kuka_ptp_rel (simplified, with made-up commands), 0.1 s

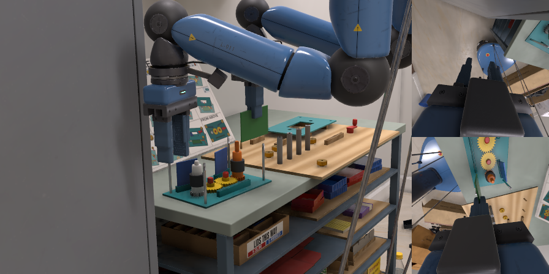R joints -22 0 111 0 -111 -56, 399 -86 169, 0 -1 -100, 98 -20 0, 2. L joints 14 -7 119 0 -112 -14, 371 289 173, 0 0 -100, 0 -100 0, 39. Torso joints 833. Base. Camera -204 1116 451, 51 -83 -24, -86 -51 -4

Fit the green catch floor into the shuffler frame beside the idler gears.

R: PTP_REL {A1 -2.83, A2 1.74, A3 -2.79, A4 0.00, A5 1.09, A6 3.30}
R: GRIP(0.0)
